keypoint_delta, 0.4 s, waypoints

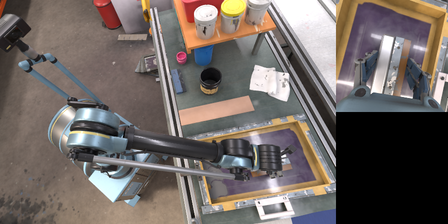R 319 865 116, 37 93 7, 18 0 -98, 85. Camera 893, -14 90 40, 99 15 0

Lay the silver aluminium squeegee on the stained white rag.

R499479501504500486499500515
